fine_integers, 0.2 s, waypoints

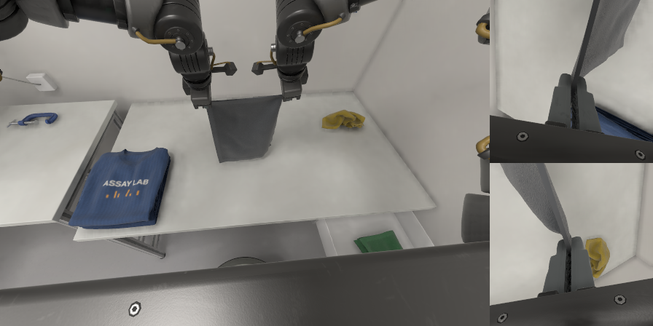R 617 -187 1103, 42 -20 -88, 90 1 43, 3. L 616 73 1092, 42 0 -91, -91 0 -42, 4. Base. Head -5 55. Camera 122 -6 1453, 57 -5 -82, -9 -100 0
61663,-18673,110305,19301,18565,2310,278,61604,7272,109201,-19812,19728,-4367,392,0,0,0,-864,9610

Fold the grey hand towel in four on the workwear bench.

59802,-18615,108594,19392,18681,2162,63,59730,7231,107588,-19861,19822,-4230,629,0,-1,-1,-836,9601
